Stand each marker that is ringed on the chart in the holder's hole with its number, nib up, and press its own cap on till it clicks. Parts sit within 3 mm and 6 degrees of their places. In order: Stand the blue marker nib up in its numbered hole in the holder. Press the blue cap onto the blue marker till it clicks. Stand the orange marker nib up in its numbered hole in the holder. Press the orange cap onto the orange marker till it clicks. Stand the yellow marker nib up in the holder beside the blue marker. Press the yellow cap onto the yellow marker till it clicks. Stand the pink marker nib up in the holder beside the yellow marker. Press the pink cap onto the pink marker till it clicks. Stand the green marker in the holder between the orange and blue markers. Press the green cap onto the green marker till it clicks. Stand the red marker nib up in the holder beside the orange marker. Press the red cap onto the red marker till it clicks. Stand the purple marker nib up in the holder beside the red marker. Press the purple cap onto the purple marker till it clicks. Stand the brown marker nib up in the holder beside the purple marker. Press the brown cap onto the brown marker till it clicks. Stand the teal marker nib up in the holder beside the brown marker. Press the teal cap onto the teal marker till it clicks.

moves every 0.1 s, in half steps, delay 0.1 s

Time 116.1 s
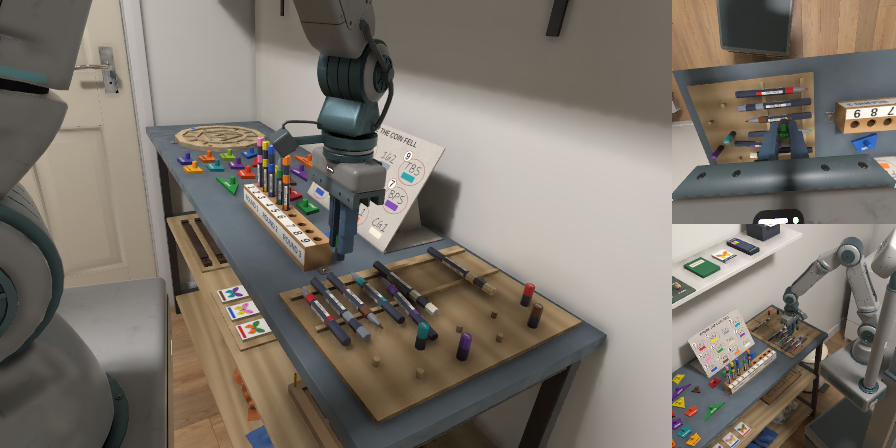C526 R503573387499600500450500587013e470452334

R461466594
R460466592
R460466592
R461466594
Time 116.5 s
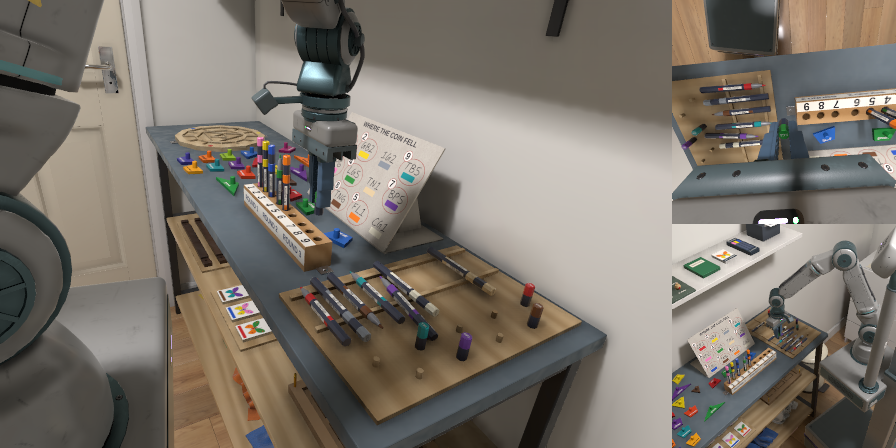C526 R494566407499600500450500587013e468455342

R461466594
R458466593
R458466593
R459468595
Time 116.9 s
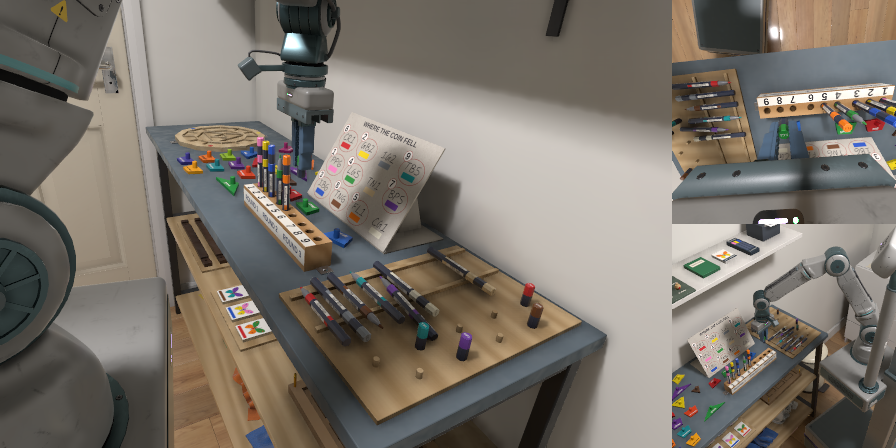C526 R485558427499600500450500587013e467460353

R460474592
R466490580
R472506565
R481514543
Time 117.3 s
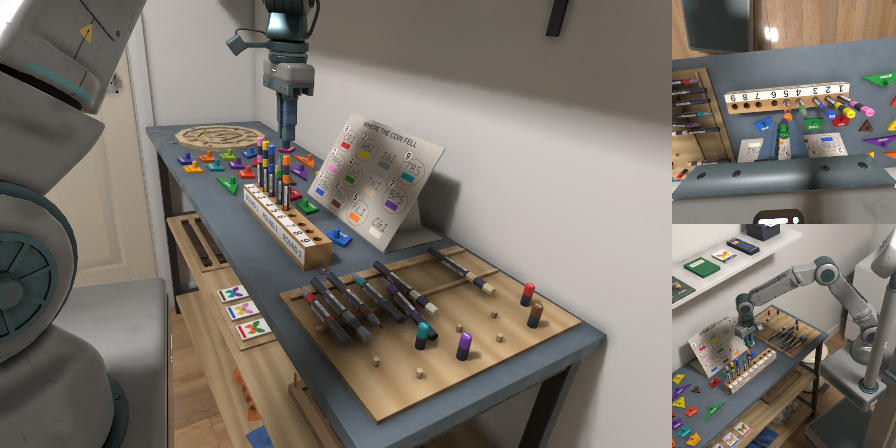C526 R477554446499600500450500587013e466468365

R490514525
R497508510
R499502504
hold
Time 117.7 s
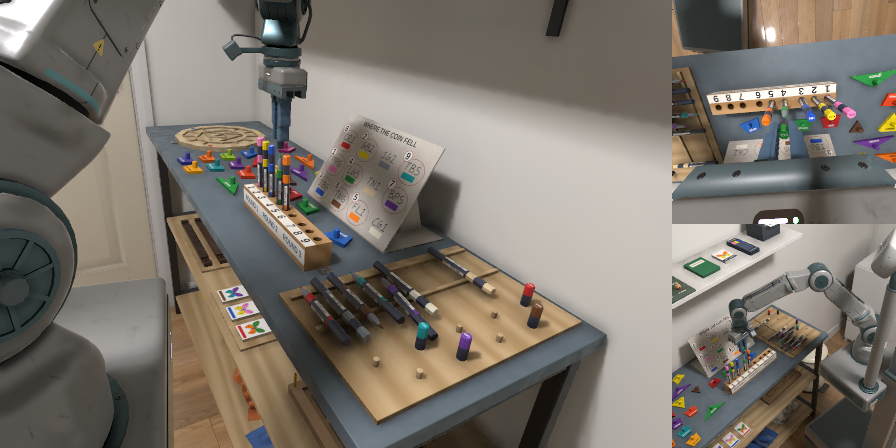C526 R475557451499600500450499587013e466470368

hold
hold
R500510500
R500520500
R500526500
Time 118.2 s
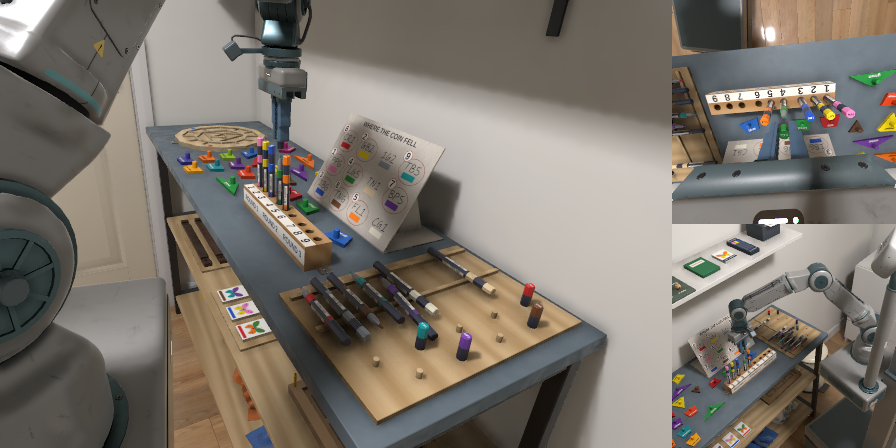C526 R475558451499600500450499587013e466471368

R499524498
R499526498
R500528500
R500526500
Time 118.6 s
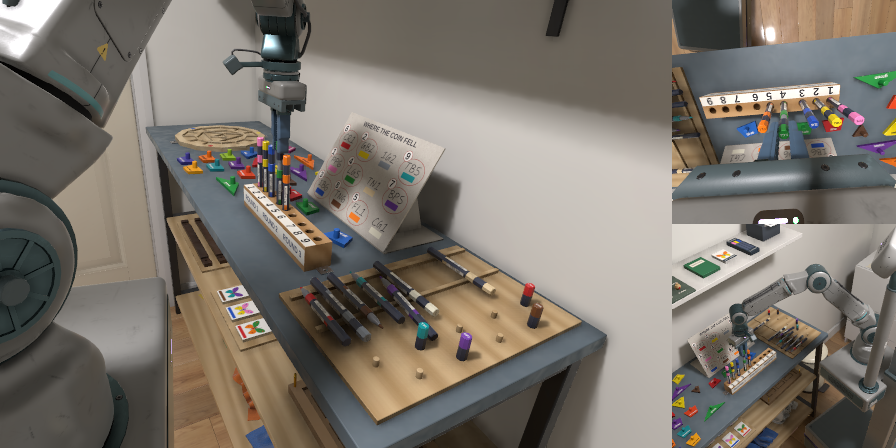C526 R475564451499600500450499587013e466472370

R500524500
R500520500
R500514500
R500514500
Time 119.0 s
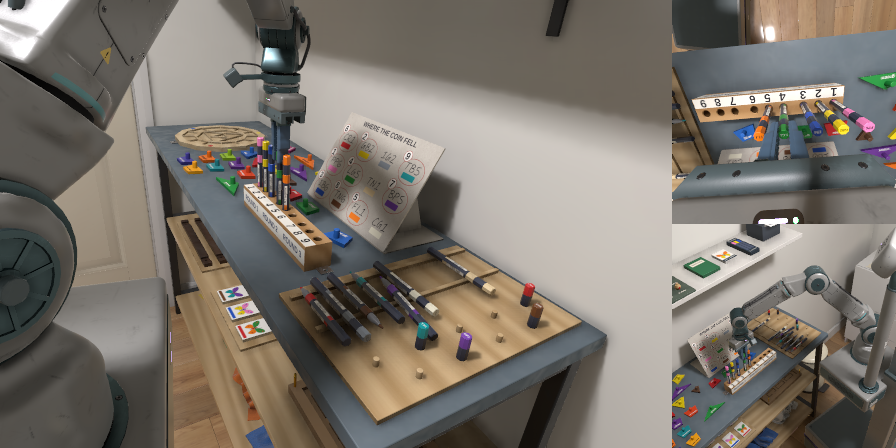C526 R475567451499600500450499587013e466473371

R500512500
R502500499
R501486497
R499484498
hold
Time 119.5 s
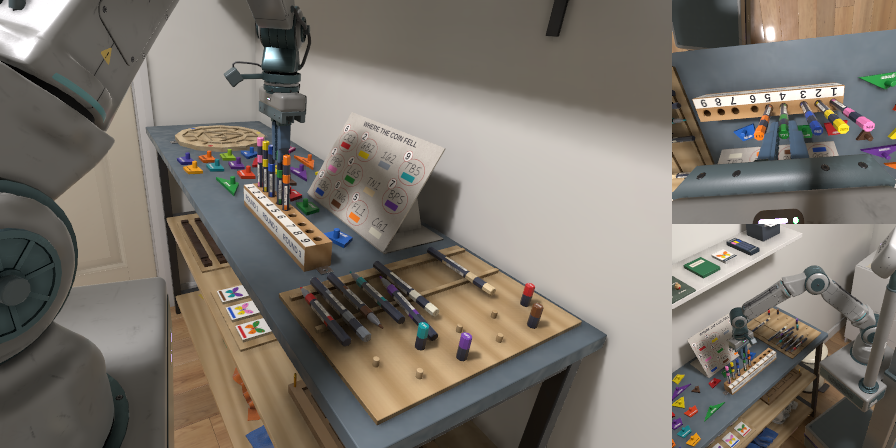C526 R475566451499600500450499587013e466473370

hold
hold
hold
R500506500
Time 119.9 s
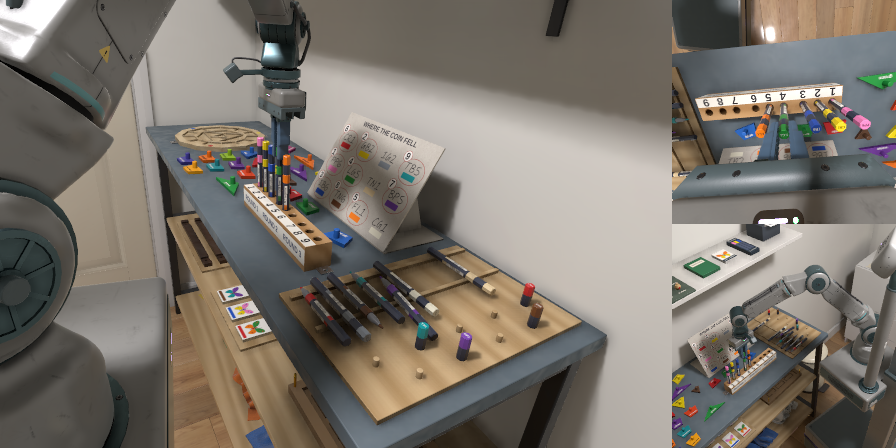C526 R475565451499600500450499587013e466473370

R500514500
R500512500
R500506500500500500510
R500502500500500500508
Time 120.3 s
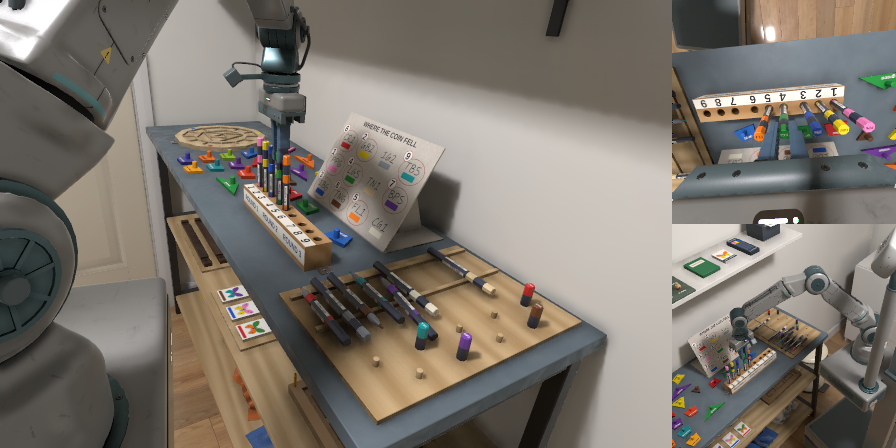C526 R475567451499600500450500587018e466473371

hold
hold
hold
R502488499
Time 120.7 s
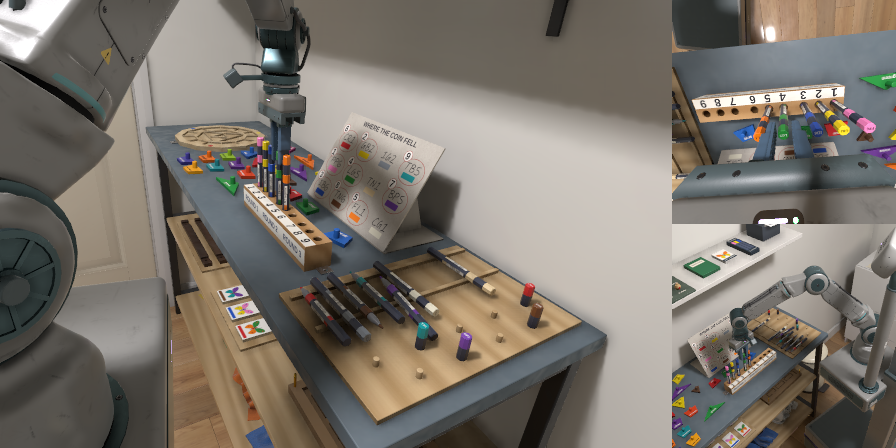C526 R475568451499600500450500587021e466473371

R502474499
R499458498
R499454498
R500468500
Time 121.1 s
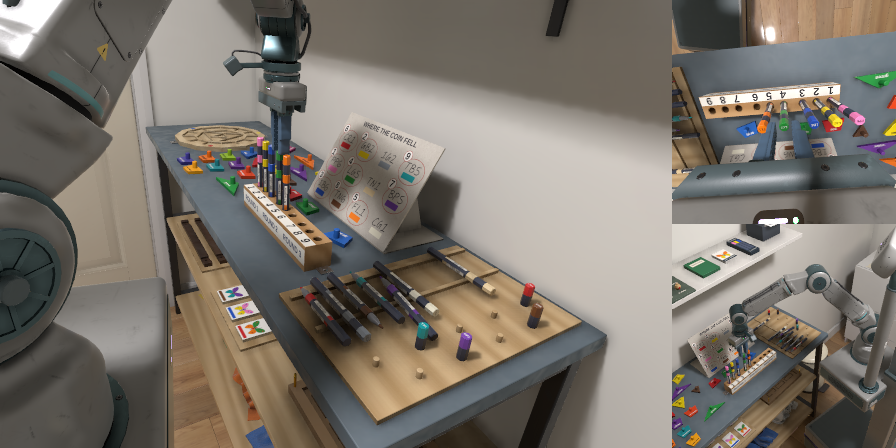C526 R475560451499600500450499587021e466471368

hold
hold
hold
R496500478499494503500
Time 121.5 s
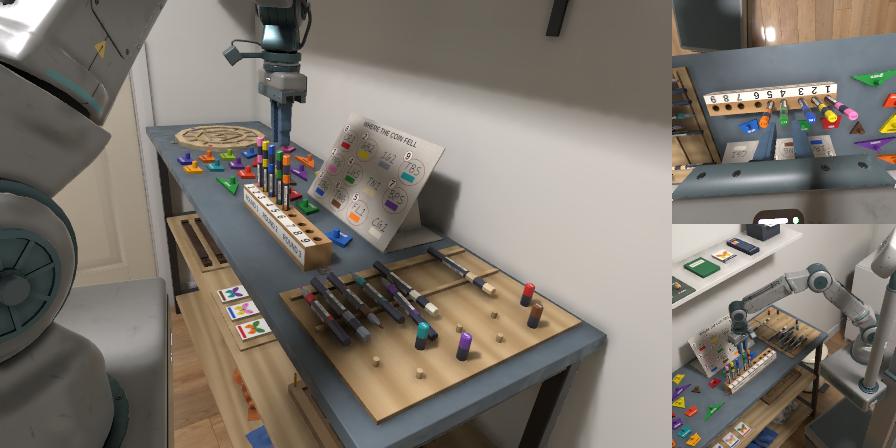C526 R475558451499600500450500587021e465471368

R493502456498488505500
R492504441494478508500
R495506436493470511500
R498510435489468512500
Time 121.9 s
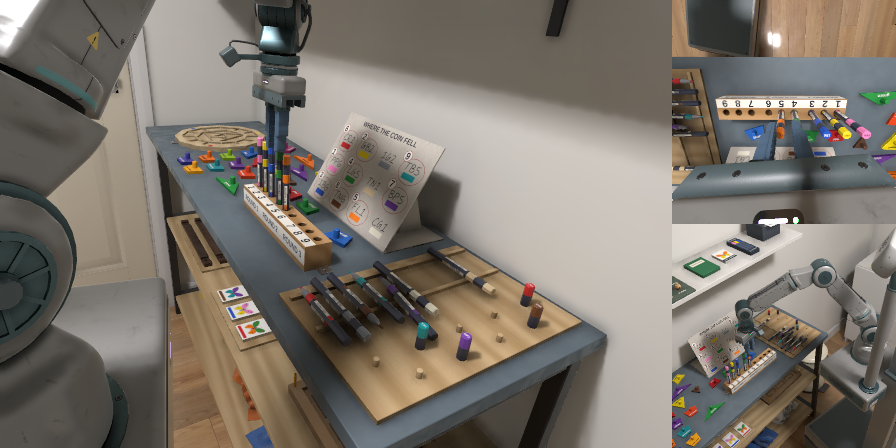C526 R474559440494600496437499578021e468466361

R502510434489466512500
R505512437487466511500
R510516437486466509500
R514518438486466509500
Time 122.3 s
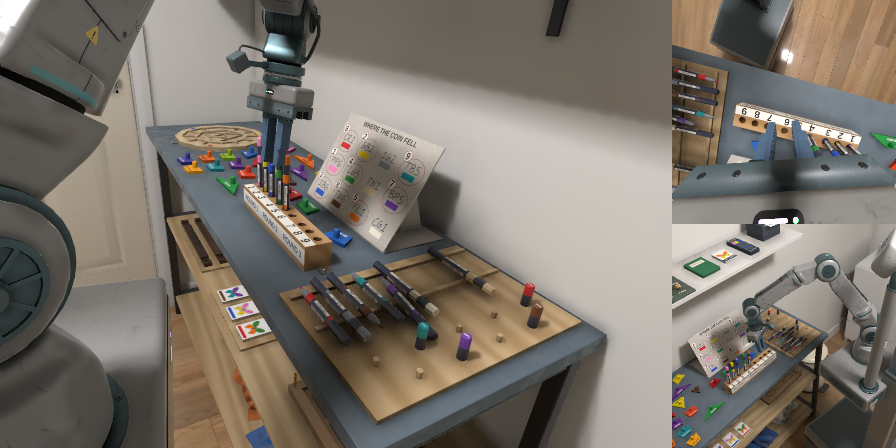C526 R475562426488598485420499559021e471464357

R519520438486466509500
R521520440486466507500
R522522441486466507500
R526522442483466506500
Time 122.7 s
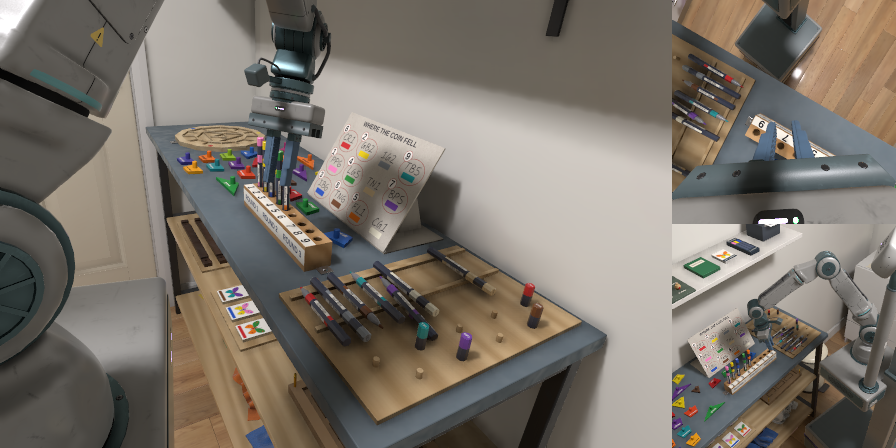C526 R479567413488595473407499537021e475464355

R529524443483466506500
R529524445484466503500
R529524445485466501500
R529522445484466502500
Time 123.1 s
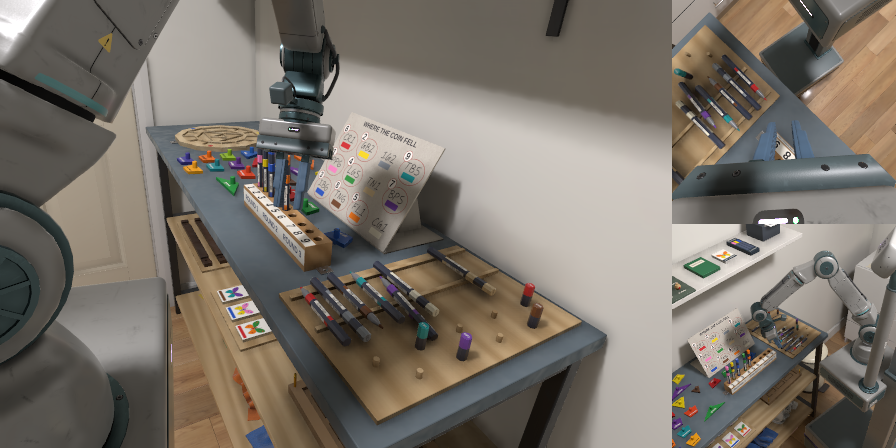C526 R485572401494591459401499512021e478465355

R531522444483466500500
R531522444485468499500
R529522445485466499500
R529522443484466497500
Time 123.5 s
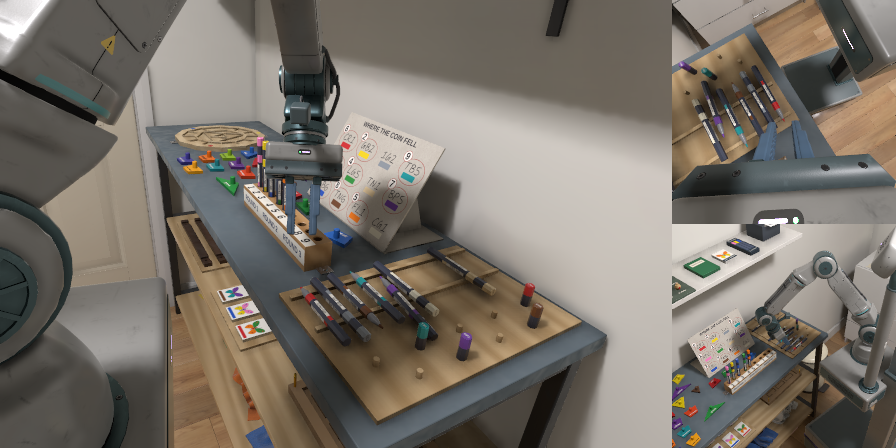C526 R492577389505586449401498487021e480466355

R527522444483466495500
R523522445485466495500
R523524450485466495500
R518530460488472496500
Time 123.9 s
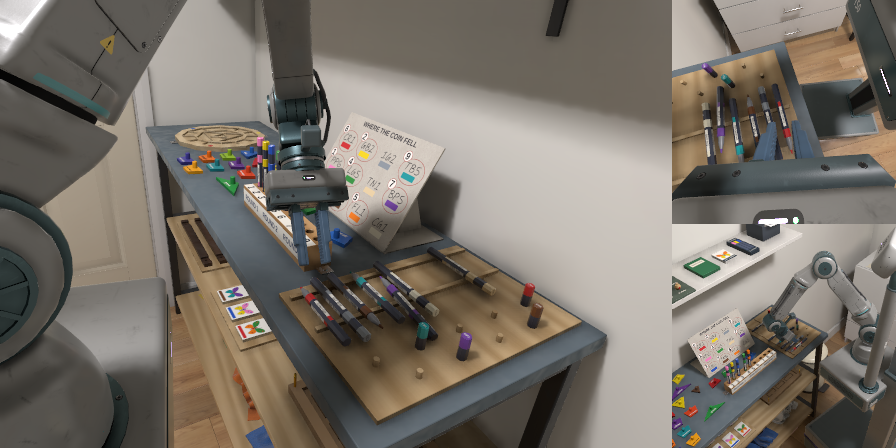C526 R498582377522579443407499462021e479466356

R512534473490478495500
R505532485494484496500
R502524495497492499500
R501514497
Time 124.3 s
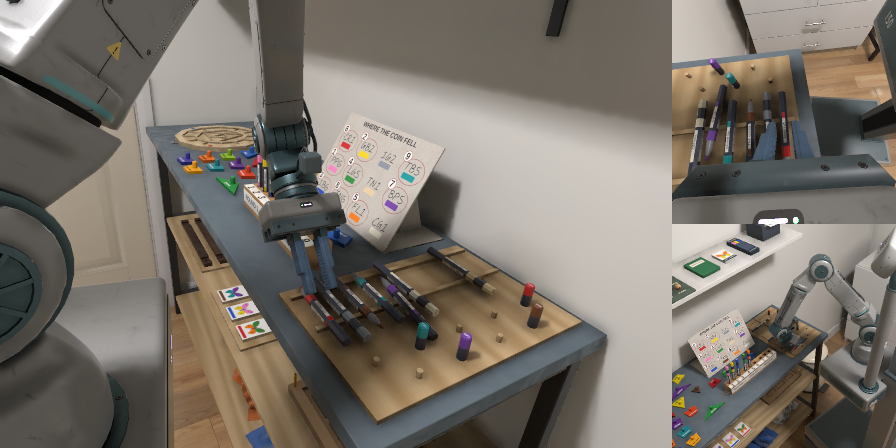C526 R499589373531576442413499451021e480470360

R502506499
R500502500
hold
hold
R499514498499500498500
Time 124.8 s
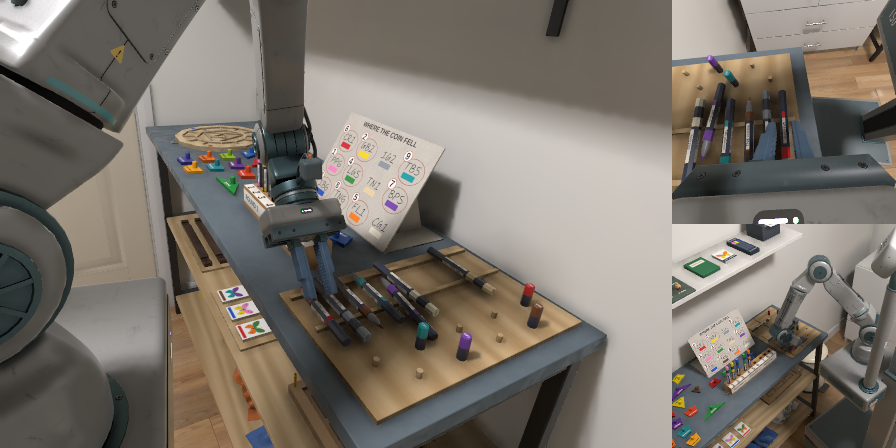C526 R499590373531576442413499451021e480470360

R500528494497502499500
R501530496
R501524497
R499516498
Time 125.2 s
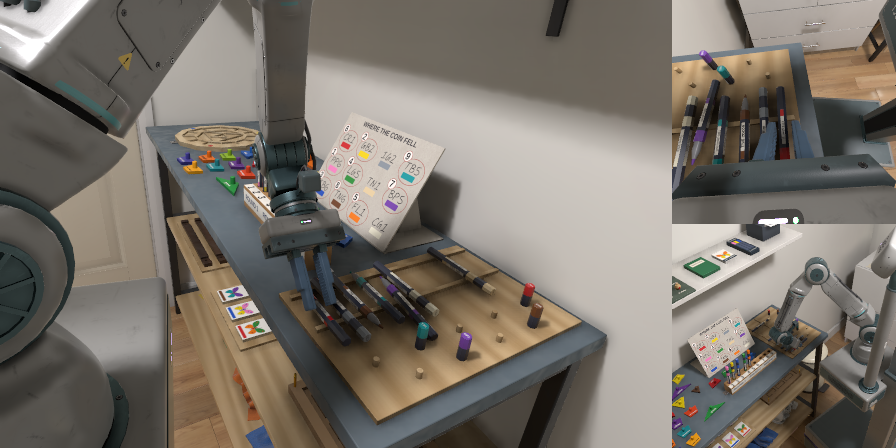C526 R499595372531575441412498452021e481474364

R500510500
hold
R500502500
R500500500500500500479
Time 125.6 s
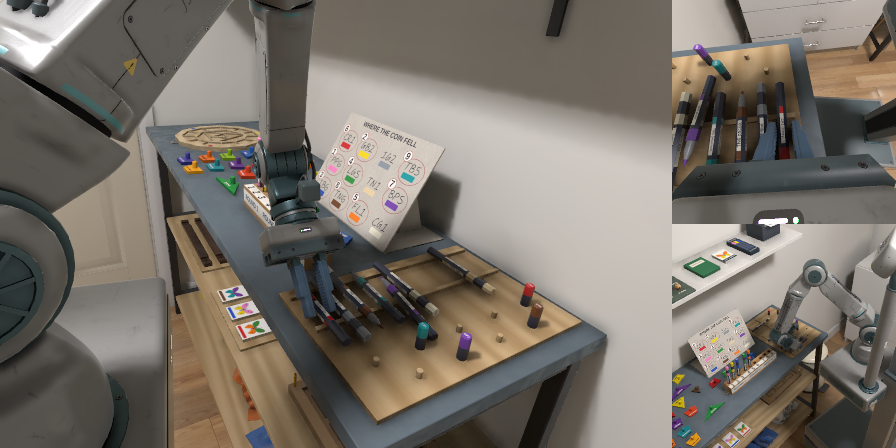C526 R499597372531575441412499452021e482475365

hold
hold
hold
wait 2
R499478498502500499500
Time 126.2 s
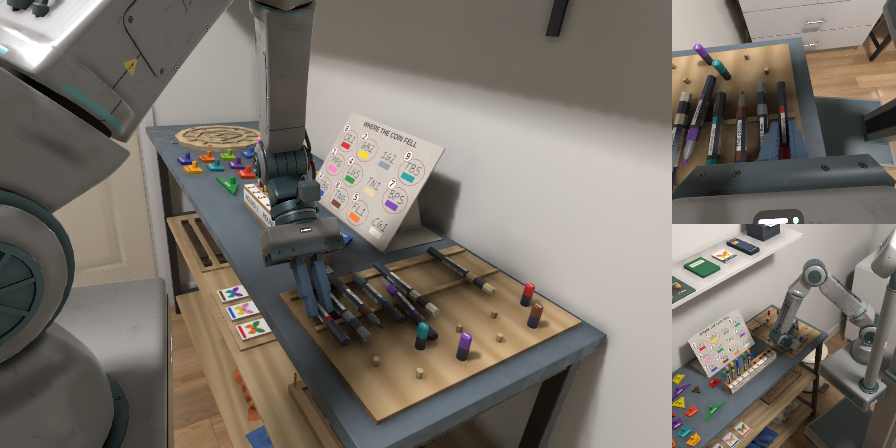C526 R499597372531575441412498452012e482475365

R498456501504502501500
R494452513515506507500
R490464525526512514500
R489476534531514515500
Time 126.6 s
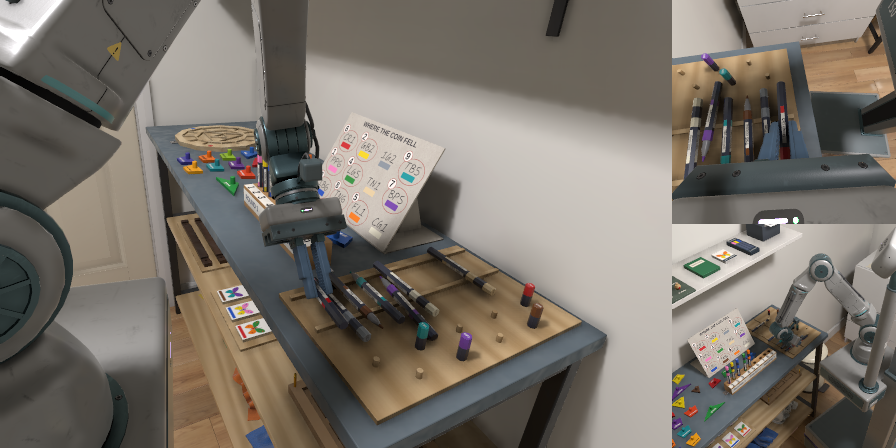C526 R498588375524582449410499456012e480467355

R485484537531514515500
R484488539532516514500
R482488538534516513500
R481486536534516511500
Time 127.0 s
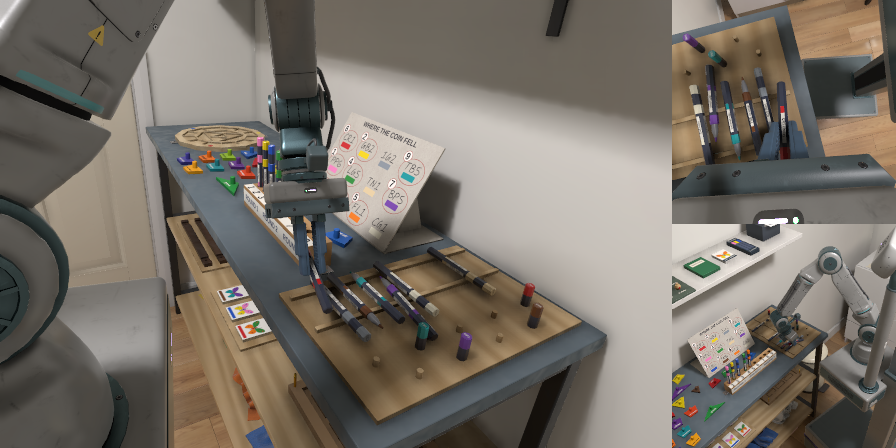C526 R495585383511594468406499467012e480461347

R480486539534516511500
R478486540534514511500
R478484540533514510500
R478484540534516507500
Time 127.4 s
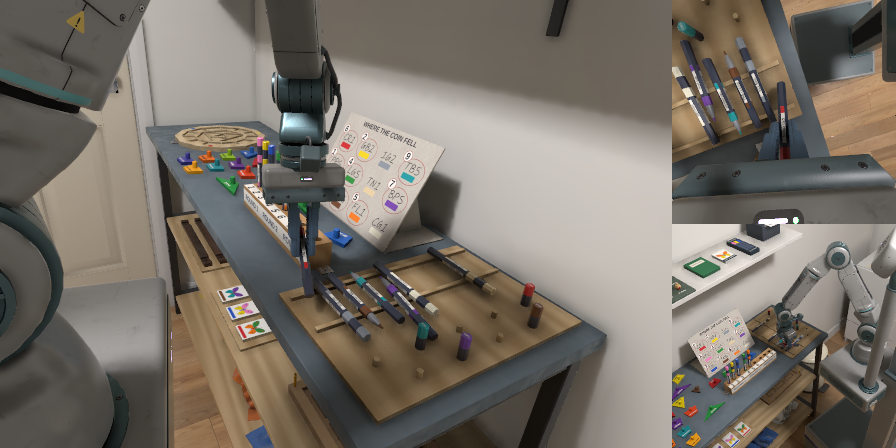C526 R490582392501600492403499478012e479457339

R478484540534518507500
R478480540534518505500
R477480542534516505500
R477480542533518503500
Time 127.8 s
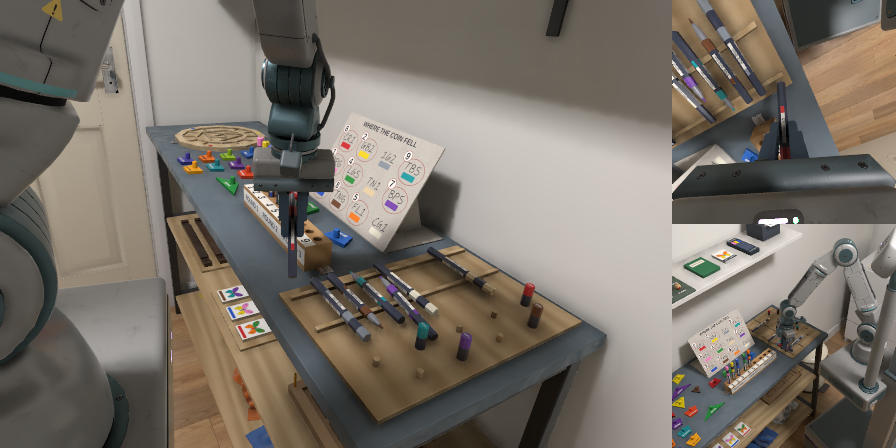C526 R485578401498599517400499491012e476454333

R477478544535518503500
R478476546534518501500
R479476548534520499500
R482474551534520499500
